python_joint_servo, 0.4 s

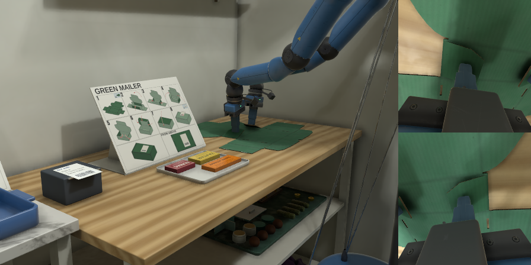R joints -10 31 44 10 -73 3, 596 -85 853, 2 17 -98, 8 -98 -17, 0. L joints -12 28 50 9 -73 15, 584 71 852, 5 -16 -99, 7 -98 16, 0. Torso joints 816. Base. Camera -331 1520 1255, 59 -77 -24, -79 -61 0
right.servo_j([-0.179, 0.549, 0.767, 0.174, -1.266, 0.052])
right.gripper.move(0.000)
left.servo_j([-0.218, 0.482, 0.879, 0.151, -1.280, 0.257])
left.gripper.move(0.000)
torso.move(0.816)
base.move(0.000, 0.000, 0.000)

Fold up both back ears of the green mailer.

right.servo_j([-0.093, 0.418, 1.101, 0.084, -1.482, 0.014])
left.servo_j([-0.134, 0.346, 1.212, 0.074, -1.506, 0.207])
